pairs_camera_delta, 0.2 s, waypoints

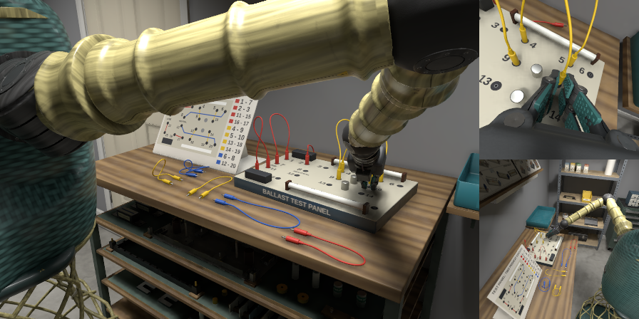R 351 52 980, 36 45 82, 88 14 -46, 11. Base. Camera 441, -2 -95 -33

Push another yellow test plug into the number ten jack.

position x=+0 y=+2 z=-1 rotation rx=-5.2 ry=-0.9 rz=+2.9 grip=-11 | base forward=+0 left=+0 turn_left=+0.0
